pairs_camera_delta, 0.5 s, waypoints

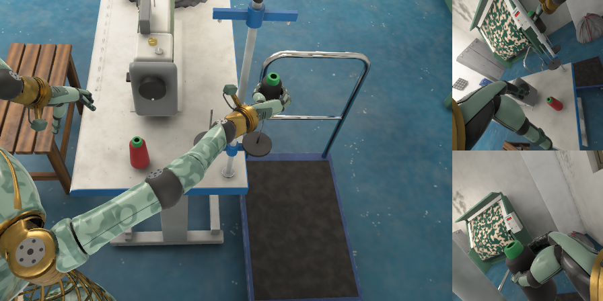R 110 -151 1042, 11 -66 74, 99 16 -1, 39, tips 13 12 104, 17 62 105, 3 64 106. L -347 -74 976, -9 55 83, -66 59 -46, 81, tips 13 10 103, 18 -89 104, 3 -89 105. Camera 1941, 8 -55 -83

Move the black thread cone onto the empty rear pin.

R: position x=-2 y=+14 z=+20 grip=-15 thumb thumb_x=+2 thumb_y=+23 thumb_z=-5 index index_x=-1 index_y=-15 index_z=-3 middle middle_x=+0 middle_y=-9 middle_z=-2 | L: position x=+0 y=+0 z=+0 rotation rx=+0.0 ry=+0.1 rz=+0.0
